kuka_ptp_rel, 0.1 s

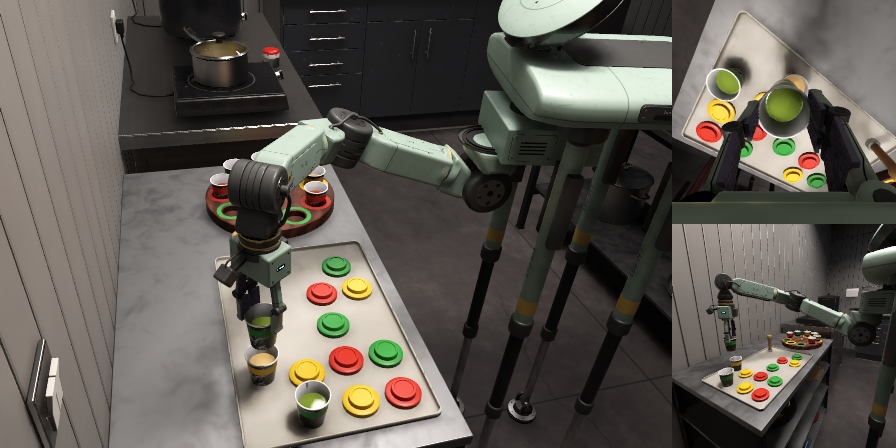R joints -9 113 -90 61 -70 101 23, 688 412 982, 0 0 -100, 76 -65 0, 51. Torso joints 585. Base. Camera 626 1120 1657, -6 -82 -57, -100 4 5

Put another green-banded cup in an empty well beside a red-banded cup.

PTP_REL {A1 3.77, A2 0.35, A3 1.14, A4 3.12, A5 0.42, A6 -0.13, A7 -1.32}
GRIP(46.4)
